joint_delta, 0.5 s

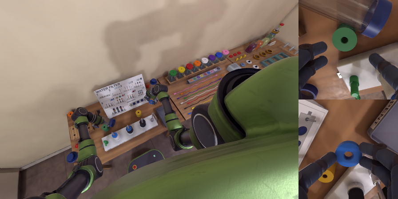R joints 13 1 93 32 -69 123, 516 -263 147, 0 -1 -100, -78 -63 0, 31, tips 0 -25 145, 12 23 146, -12 23 146. L joints 2 12 74 35 -104 65, 507 178 118, 0 2 -100, -44 -90 -2, 61, tips 0 39 145, 12 -38 147, -12 -38 147. Torso joints 841. Base. Camera 94 -30 1010, 45 -23 -87, -45 -89 0

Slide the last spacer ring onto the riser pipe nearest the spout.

R361415717468404603485t500512497i500490497m500490497 L503540417474484404501t500500500i500500500m500499500 B500500500
